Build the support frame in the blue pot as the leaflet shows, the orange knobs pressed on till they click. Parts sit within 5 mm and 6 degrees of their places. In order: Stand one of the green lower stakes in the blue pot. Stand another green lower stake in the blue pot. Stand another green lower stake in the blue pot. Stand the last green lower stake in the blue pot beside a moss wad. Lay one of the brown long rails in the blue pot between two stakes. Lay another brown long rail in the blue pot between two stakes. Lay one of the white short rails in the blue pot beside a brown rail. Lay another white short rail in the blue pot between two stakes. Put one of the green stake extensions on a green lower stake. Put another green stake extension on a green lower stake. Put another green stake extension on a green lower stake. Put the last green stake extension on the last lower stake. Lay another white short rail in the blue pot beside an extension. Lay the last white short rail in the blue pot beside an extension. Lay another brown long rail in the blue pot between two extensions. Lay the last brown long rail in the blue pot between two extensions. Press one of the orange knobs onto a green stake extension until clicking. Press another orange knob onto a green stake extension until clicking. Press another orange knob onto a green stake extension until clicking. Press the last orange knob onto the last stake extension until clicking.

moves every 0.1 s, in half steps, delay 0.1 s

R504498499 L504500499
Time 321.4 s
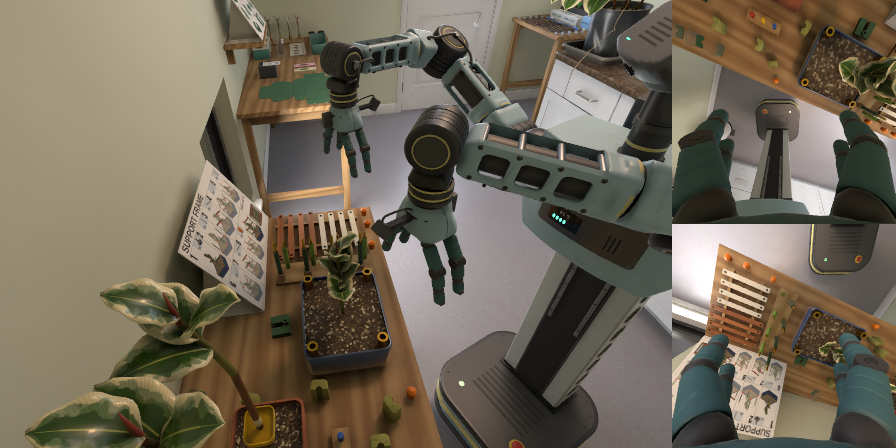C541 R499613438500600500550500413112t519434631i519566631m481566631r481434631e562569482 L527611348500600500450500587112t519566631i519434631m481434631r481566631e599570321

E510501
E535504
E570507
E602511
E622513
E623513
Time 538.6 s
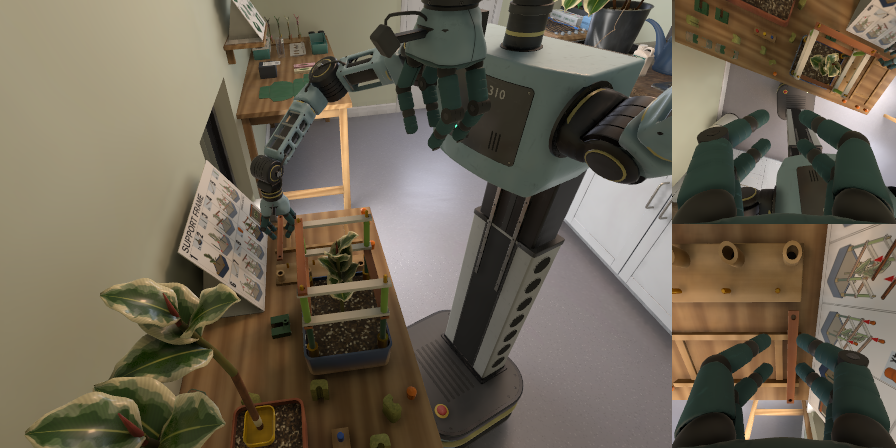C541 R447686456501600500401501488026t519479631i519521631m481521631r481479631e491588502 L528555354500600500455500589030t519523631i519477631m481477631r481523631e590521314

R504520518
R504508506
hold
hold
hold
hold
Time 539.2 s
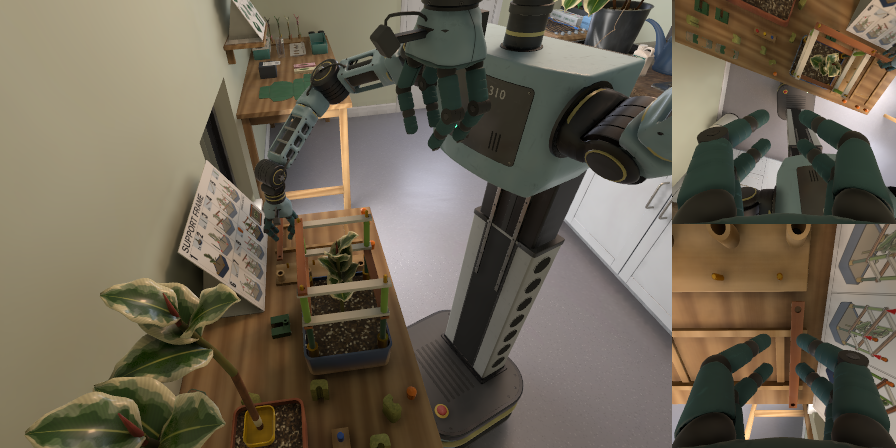C541 R447690459500600500401500488026t519479631i519521631m481521631r481479631e492590502 L528555354500600500455500589030t519523631i519477631m481477631r481523631e590521314

R502498501
Rt500488500i500512500m500512500r500488500
Rt500480500i500520500m500520500r500480500
hold
hold
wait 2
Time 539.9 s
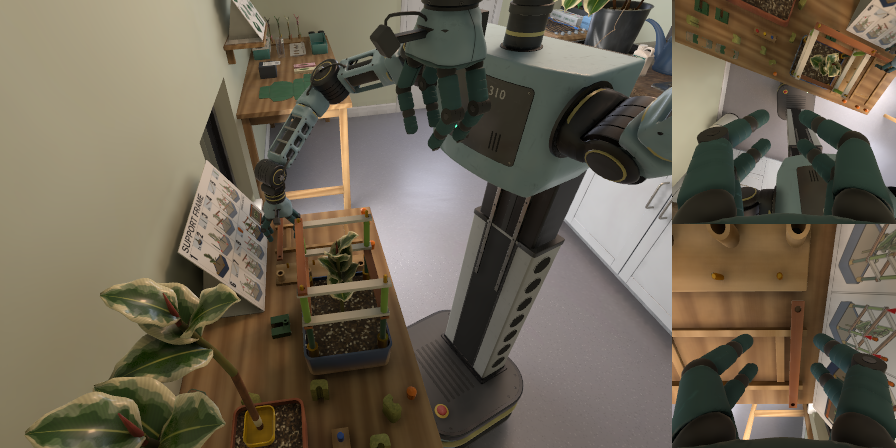C541 R447690459500600500401500488063t519460631i519539631m481539631r481461631e492590502 L528555354500600500455500589030t519523631i519477631m481477631r481523631e590521314

hold
Rr500499500
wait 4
R504498497
hold
hold
hold
R504526497
R504552497497502501500
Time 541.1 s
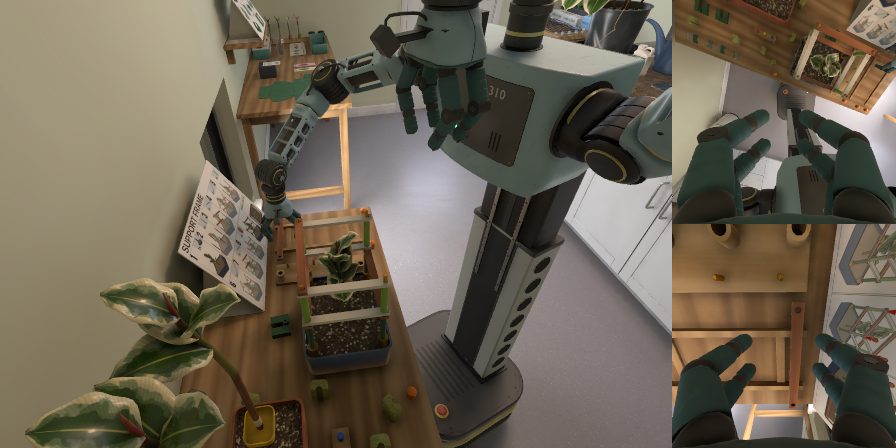C541 R447690459500600500401500488065t519459631i519540631m481541631r481459631e492590502 L528555354500600500455500589030t519523631i519477631m481477631r481523631e590521314

R504574497
R502572496
R503558499
R503540499e496520473
hold
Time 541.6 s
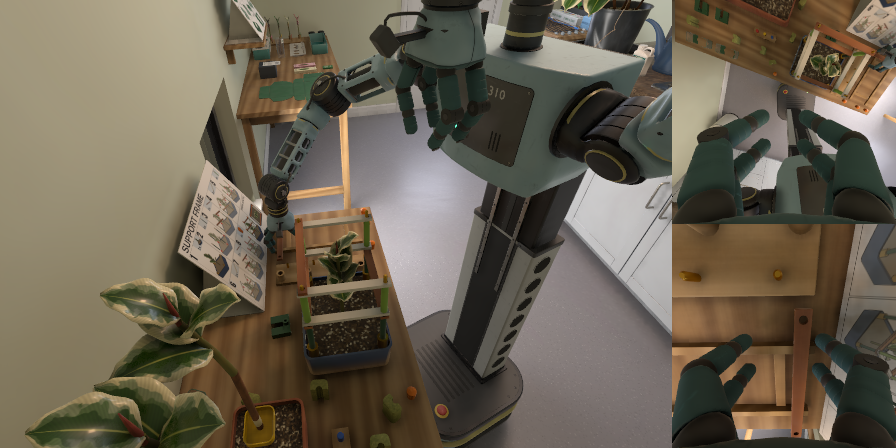C541 R447703458500600499401500489065t519459631i519540631m481541631r481459631e492597497 L528555354500600500455500589030t519523631i519477631m481477631r481523631e590521314

R503508499
hold
hold
hold
Rt500512500i500488500m500488500r500512500 L527500514
R504498500 L550500530
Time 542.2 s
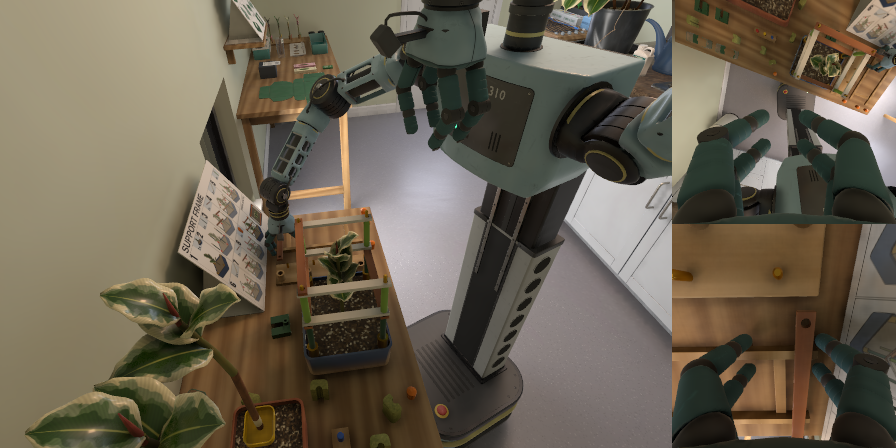C541 R448705458500600499401500489065t519459631i519540631m481541631r481459631e491598495 L528555354500600500455500589030t519523631i519477631m481477631r481523631e590521314

Rt500512500i500488500m500488500r500512500 L570500538
Rt500512500i500488500m500488500r500512500 L574500535
Rt500512500i500488500m500488500r500512500 L561498526
Rt500512500i500488500m500488500r500512500 L542498515
Rt500511500i500487500m500487500r500513500 Le513498500
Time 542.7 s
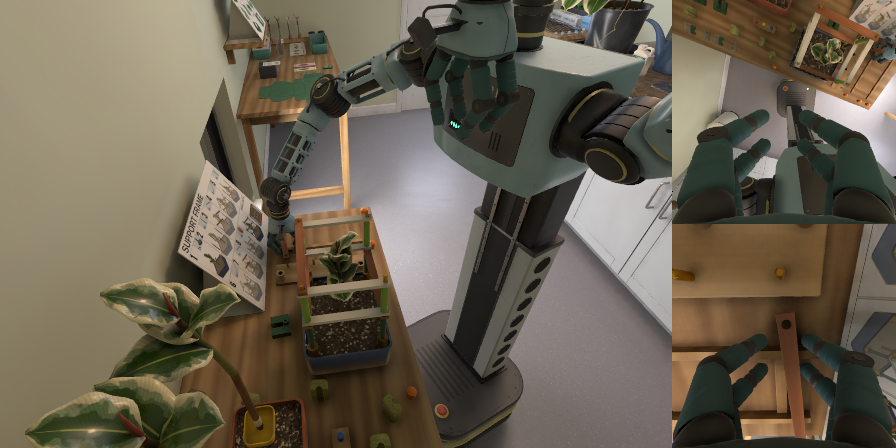C541 R448705459500600499401500489031t519478631i519524631m481524631r481476631e491598495 L539555359500600500455500589030t519523631i519477631m481477631r481523631e595521312

Rt500503499i500495498m500495498r500505498 L511500501
Rt500510496i500484494m500483494r500516494
Rt500517492i500474487m500475487r500525487
Rt500520490i500470484m500471484r500529484
hold
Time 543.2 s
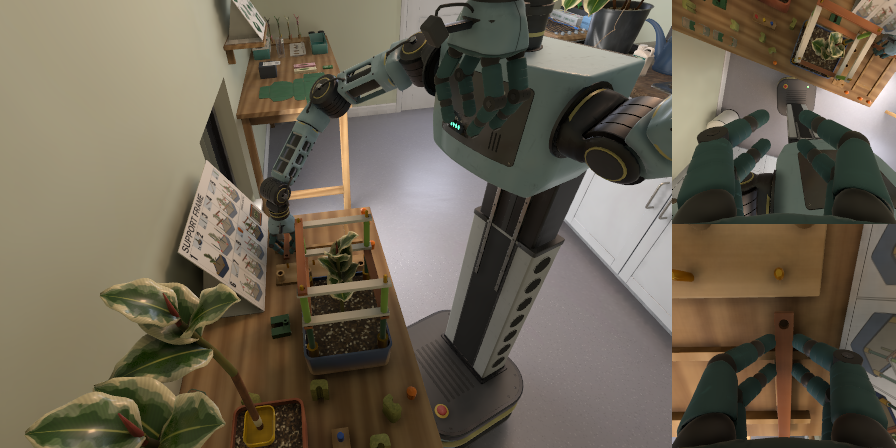C541 R448705458500600499401500489013t519486630i519515630m481514630r481486630e491598495 L541555360500600500455500589030t519523631i519477631m481477631r481523631e597521313

hold
Rr500527485
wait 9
R502496501
R502478501
R502458501
R505440498
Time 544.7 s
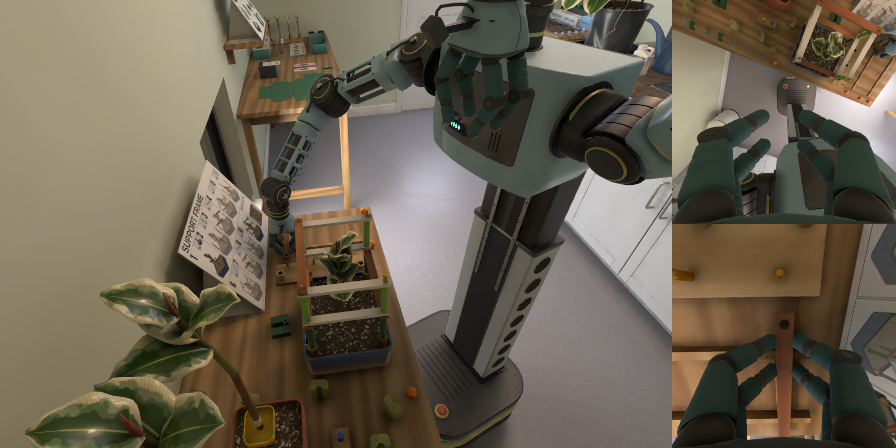C541 R448704459500600499401500489012t519487630i519514630m481514630r481486630e491597495 L541555360500600500455500589030t519523631i519477631m481477631r481523631e597521313

R511428496
R524410488
R539396480
R553382471
R560374466
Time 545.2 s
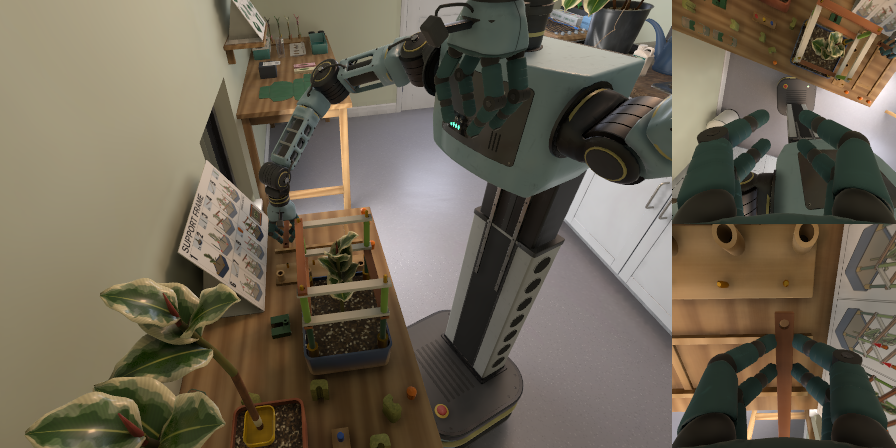C541 R451689457500600499401499489012t519487630i519514630m481514630r481486630e492589504 L541555360500600500455500589030t519523631i519477631m481477631r481523631e597521313

R566370459
R568370458
R567374456
R566380458
R557398462
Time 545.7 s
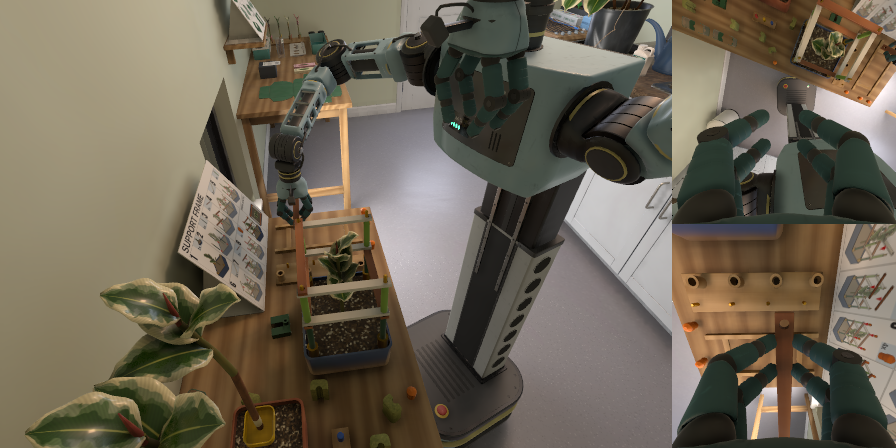C541 R463664449499600499401499489012t519487630i519514630m481514630r481486630e496580512 L541555360500600500455500589030t519523631i519477631m481477631r481523631e597521313

R549418469
R536442478
R523462485
R513480493
R506490496
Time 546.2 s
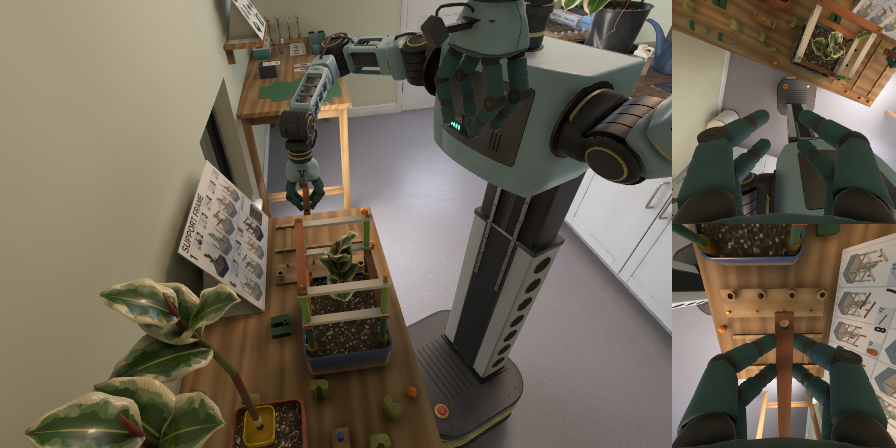C541 R472648443499600499401499489012t519487630i519514630m481514630r481486630e497576514 L542555360500600500455500589030t519523631i519477631m481477631r481523631e597521313

hold
hold
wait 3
L504500497
hold
hold
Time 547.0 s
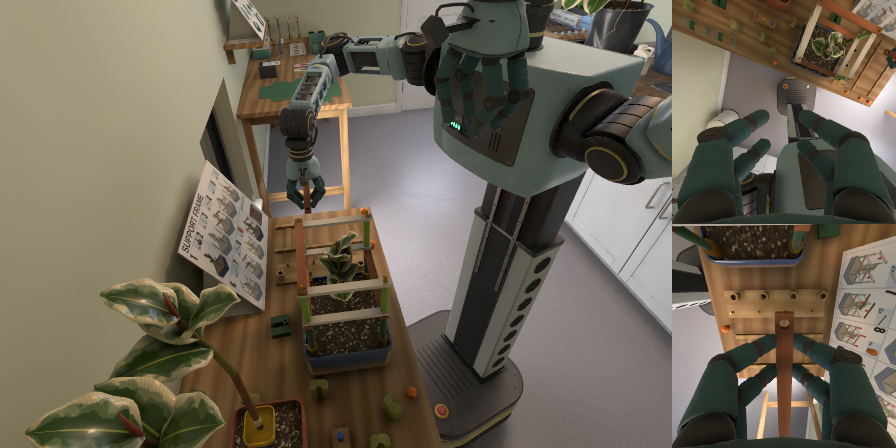C541 R472647443500600499401500489012t519487630i519514630m481514630r481486630e497576514 L541555360500600500455500589030t519523631i519477631m481477631r481523631e597521313

hold
hold
B498502496
B491507483
B481515465
B471522448
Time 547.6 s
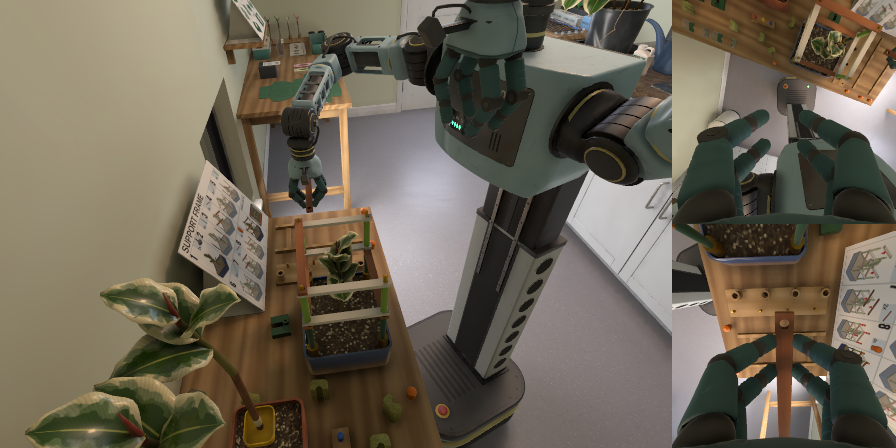C541 R474648446501600499400500492012t519487630i519514630m481514630r481486630e500576515 L541555361501600500458500591030t519523631i519477631m481477631r481523631e597521312

B465528437
B462531431
B463531431
B466527437
Rt500518492i500471483 B473522449
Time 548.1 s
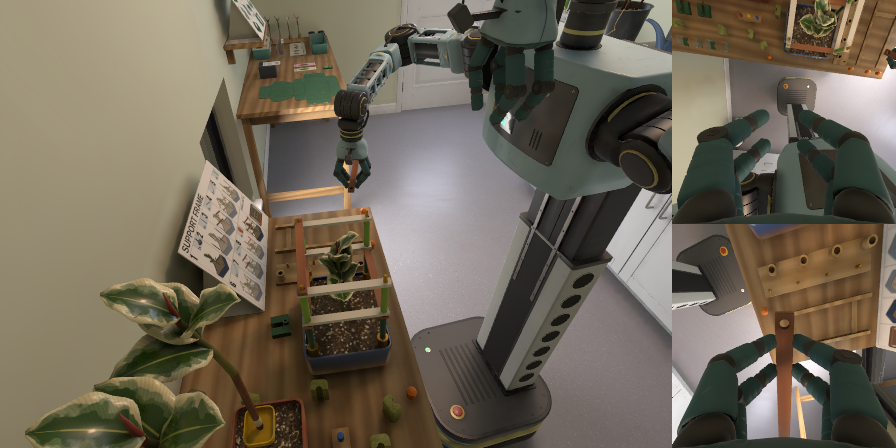C541 R506647465499600499401500514012t519487630i519514630m481514630r481486630e543576527 L553554367500600500479500598030t519523631i519477631m481477631r481523631e594521307

B481515465
B491507483
R498502502
hold
hold
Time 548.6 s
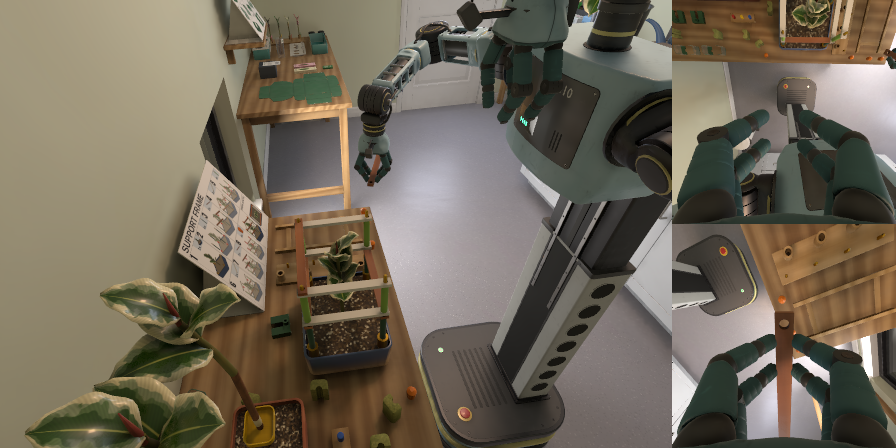C541 R518647470500600499403500523012t519487630i519514630m481514630r481486630e565576529 L556555368500600500487500599030t519523631i519477631m481477631r481523631e592521305

hold
hold
hold
hold
hold
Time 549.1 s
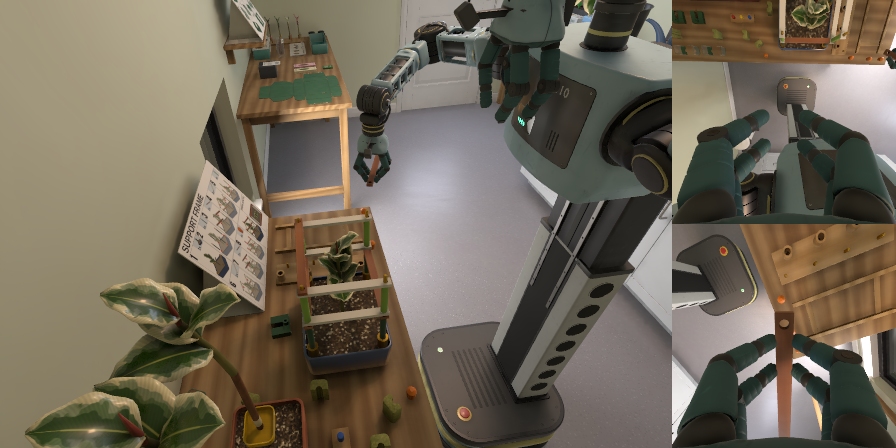C541 R518647470500600499403500523012t519487630i519514630m481514630r481486630e565576529 L556555369500600500487500599030t519523631i519477631m481477631r481523631e592521305

hold
hold
hold
hold
R508490473500498500500
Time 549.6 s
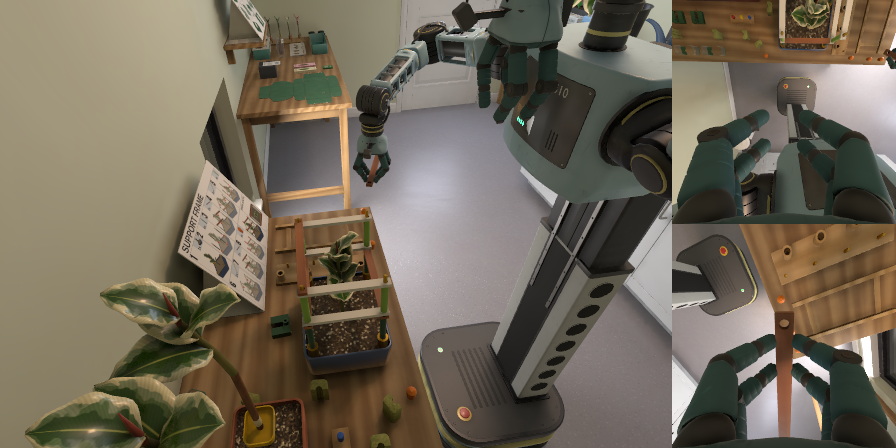C541 R518647470500600499403500523012t519487630i519514630m481514630r481486630e565576529 L555555369500600500487500599030t519523631i519477631m481477631r481523631e592521305

R509484443500496500500
R514474405500492500500
R518468377500490500500
R524462362500488500500
R527460354500486500500
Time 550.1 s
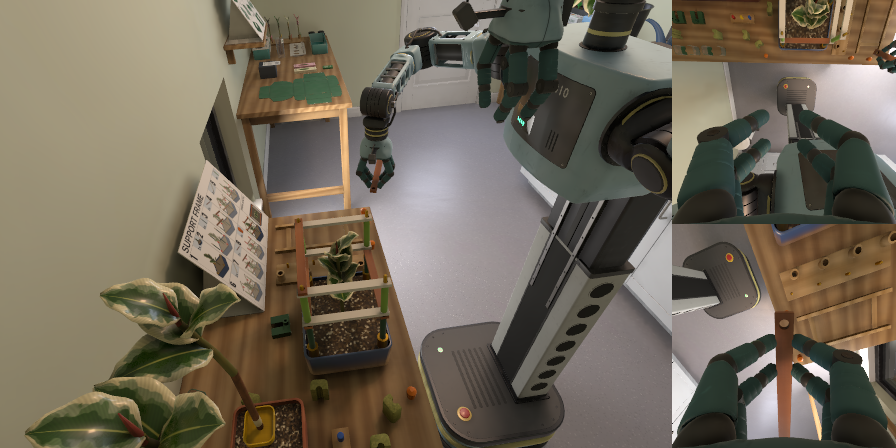C541 R519643456500600500402500519012t519487630i519514630m481514630r481486630e557578524 L555555369500600500487500599030t519523631i519477631m481477631r481523631e592521305

R529456355500486500500
R529456355500486500500e412502388
R527456354500486500500
R521456353500484500500
R513460352498484500500
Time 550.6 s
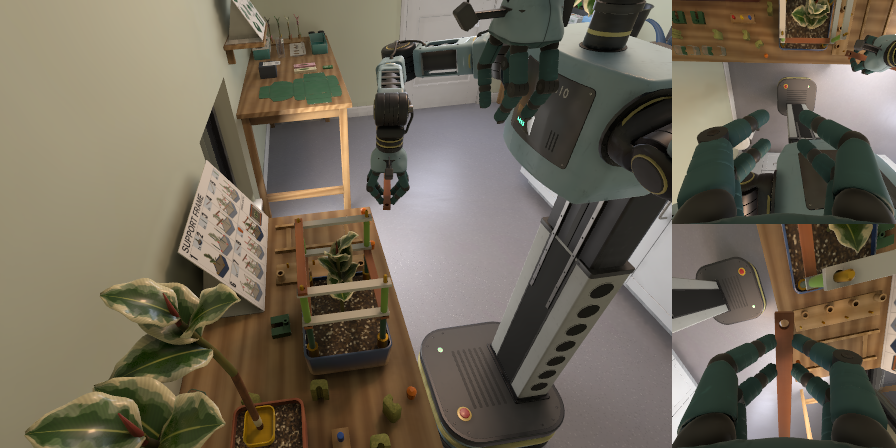C541 R524635426500600500400500509012t519487630i519514630m481514630r481486630e539580504 L555555369500600500487500599030t519523631i519477631m481477631r481523631e592521305

R505464351498484500500
R497470350498484502500
R491474350498484502500
R487478351498484502500
R484482357498484502500
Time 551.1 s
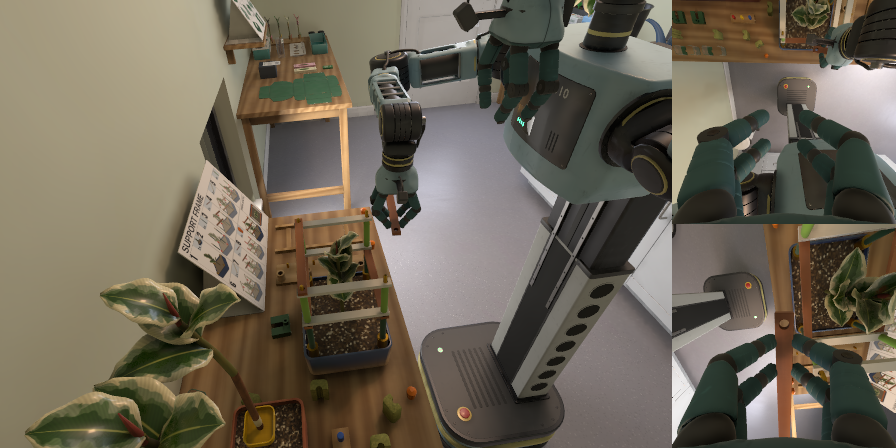C541 R524628396500600501400500498012t519487630i519514630m481514630r481486630e529578475 L555555368500600500487500599030t519523631i519477631m481477631r481523631e592521305

R484486377498486502500
R487490401498488502500
R491494432498492502500
R493496459
R495498479
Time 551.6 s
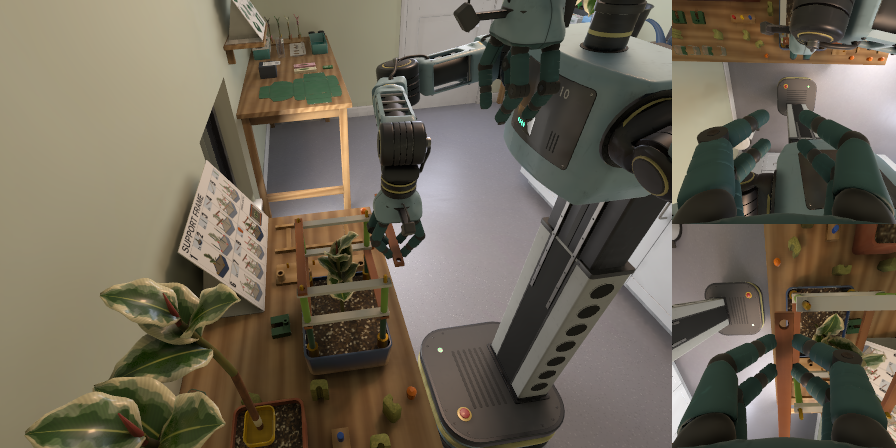C541 R521626374500600501401501489012t519487630i519514630m481514630r481486630e531575450 L555555368500600500487500599030t519523631i519477631m481477631r481523631e592521305

R497498494498498502500
hold
R500498502
hold
hold
hold
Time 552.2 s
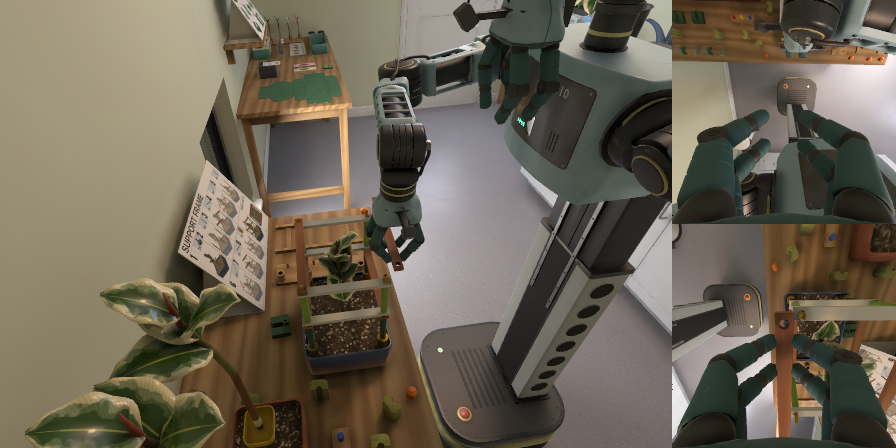C541 R520626372500600500401500488012t519487630i519514630m481514630r481486630e531575448 L555555368500600500487500599030t519523631i519477631m481477631r481523631e592521305

hold
hold
R501500506
hold
R501500506
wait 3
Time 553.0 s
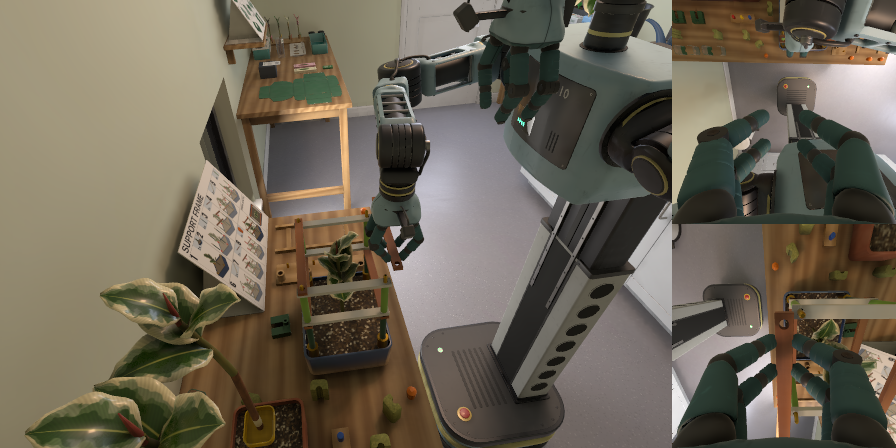C541 R520626372500600500401500488012t519487630i519514630m481514630r481486630e531575448 L555555368500600500487500599030t519523631i519477631m481477631r481523631e592521305

R484506500
R470512496
R466518496498500500500
R476518497
hold
R496506501
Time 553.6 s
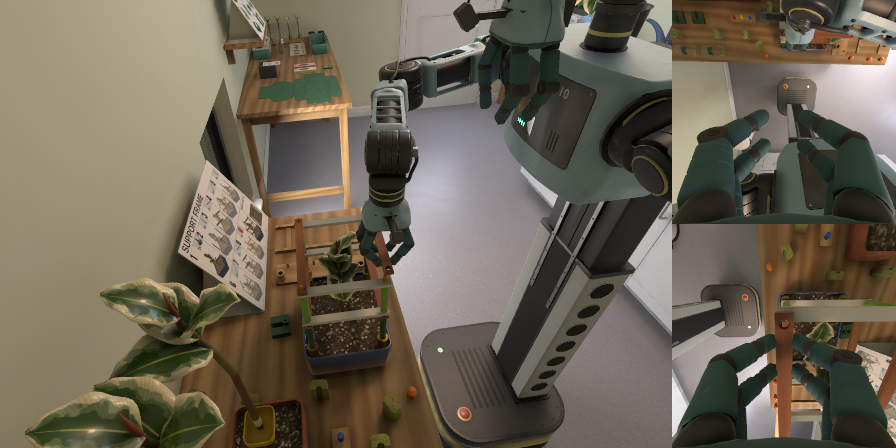C541 R515629371500600500401500488012t519487630i519514630m481514630r481486630e532575447 L555555368500600500487500599030t519523631i519477631m481477631r481523631e592521305

R502502502
hold
hold
hold
R502500502
R502502502
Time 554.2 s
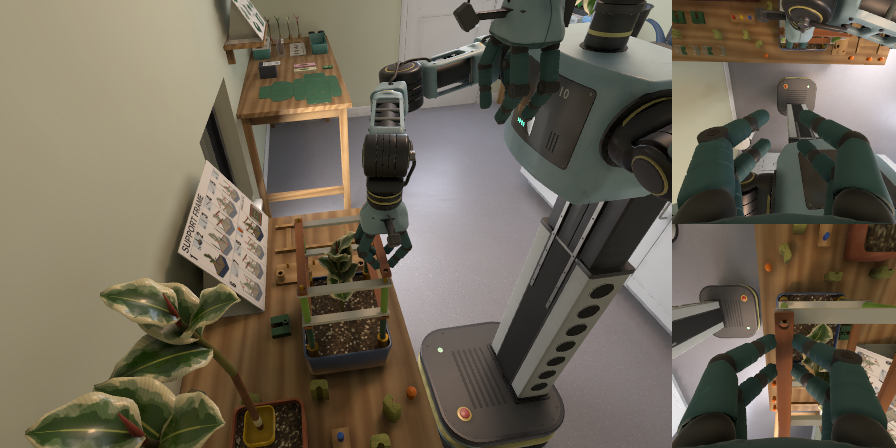C541 R515630371500600499401500488012t519487630i519514630m481514630r481486630e532576447 L555555368500600500487500599030t519523631i519477631m481477631r481523631e592521305

R502504502
R502508502
R502510502
R502512502
R502512502
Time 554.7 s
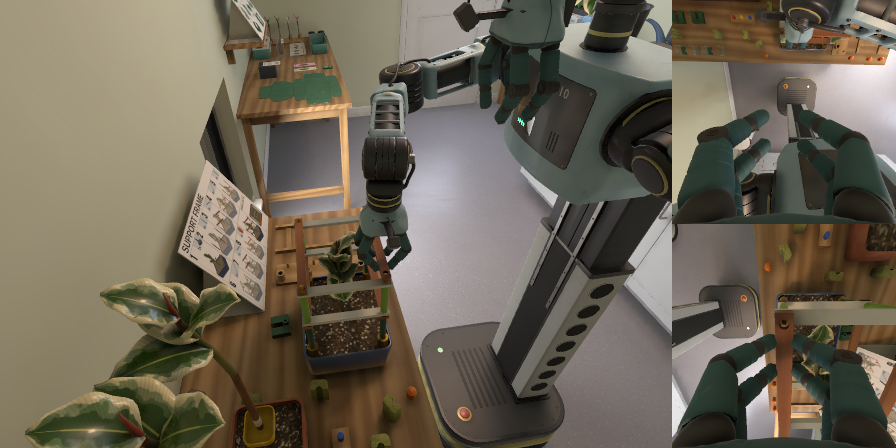C541 R515631371500600499401500488012t519487630i519514630m481514630r481486630e532576446 L555555368500600500487500599030t519523631i519477631m481477631r481523631e592521305

R502512502
R502512502
R502512502
R502512502
R502512502
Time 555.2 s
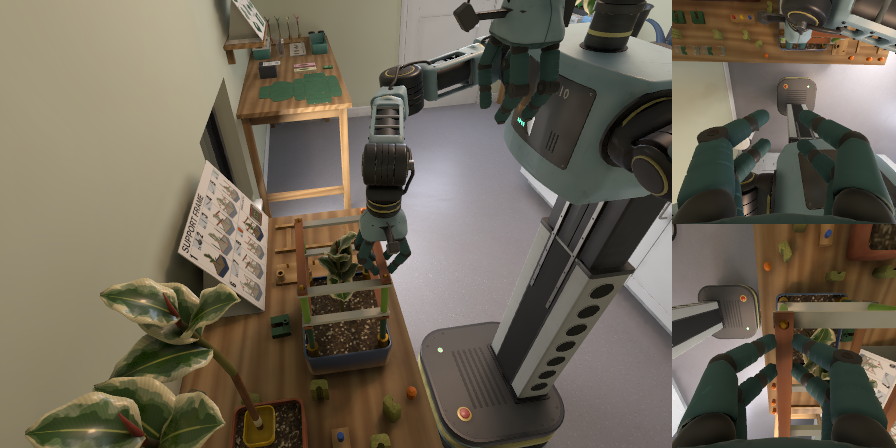C541 R515634371500600499401500488012t519487630i519514630m481514630r481486630e532578446 L555555368500600500487500599030t519523631i519477631m481477631r481523631e592521305

R501512504
hold
hold
R502498502
hold
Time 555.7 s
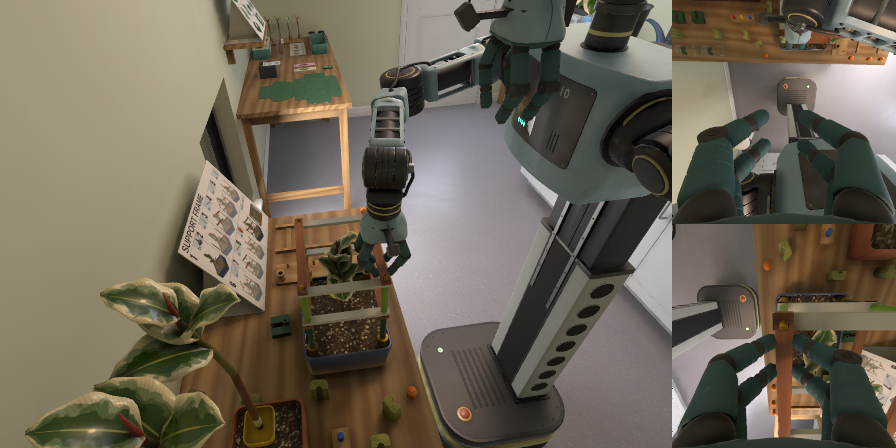C541 R515635371500600499401500488012t519487630i519514630m481514630r481486630e532578446 L556555368500600500487500599030t519523631i519477631m481477631r481523631e592521305

hold
hold
hold
hold
Rt500510496i500483492m500484493r500515494 L530486502
